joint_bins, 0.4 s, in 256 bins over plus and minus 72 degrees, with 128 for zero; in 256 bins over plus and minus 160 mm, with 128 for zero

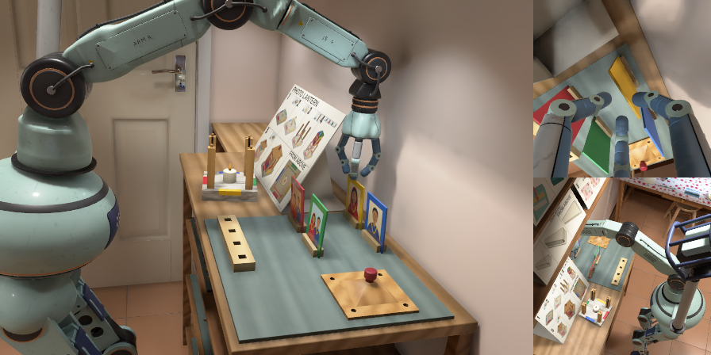R joints 4 50 59 0 65 56, 637 -46 146, -1 0 -100, 50 -87 0, 31, tips 0 -24 147, 20 12 146, -20 11 147. Torso joints 290. Base. Camera 127 -1054 533, 26 90 -35, 97 -25 6

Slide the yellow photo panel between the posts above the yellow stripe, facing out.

128 129 127 128 128 128 56 128 128 128 128 128 128 128 128 128 128 128 128 128
